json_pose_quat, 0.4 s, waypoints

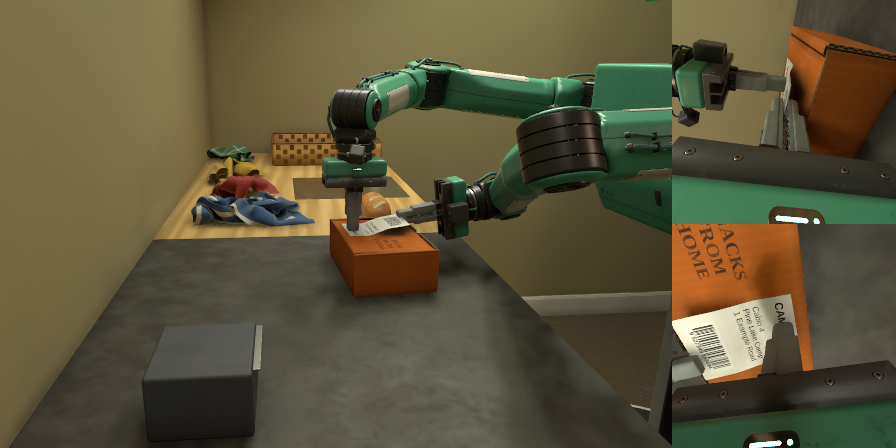R 687 -27 88, 1 0 -100, 100 2 1, 0. L 586 -40 93, 99 3 -14, -14 0 -99, 3. Base. Camera 885 963 382, -16 -95 -28, -99 16 0
{"right": {"position": [0.687, -0.027, 0.088], "rotation": [0.003, 0.699, 0.715, 0.006], "gripper": 0.000}, "left": {"position": [0.586, -0.040, 0.093], "rotation": [0.473, -0.541, 0.526, -0.456], "gripper": 0.003}, "base": [0.000, 0.000, 0.000]}

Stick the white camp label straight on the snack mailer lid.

{"right": {"position": [0.688, -0.027, 0.085], "rotation": [0.002, 0.699, 0.715, 0.005]}, "left": {"position": [0.586, -0.041, 0.093], "rotation": [0.472, -0.540, 0.526, -0.456], "gripper": 0.009}}
